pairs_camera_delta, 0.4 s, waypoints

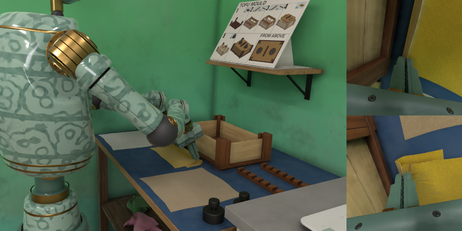R 87 158 1312, 34 86 39, -83 47 -31, 2. L 0 112 1484, 34 85 39, -83 47 -30, 2. Base. Camera 1307, 2 -97 -23

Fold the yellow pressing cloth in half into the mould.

R: position x=+1 y=-3 z=-1 rotation rx=+0.1 ry=+0.1 rz=-0.3 grip=-2 | L: position x=+0 y=-2 z=-1 rotation rx=+0.2 ry=+0.1 rz=-0.4 grip=-2 | base forward=+0 left=+0 turn_left=+0.0
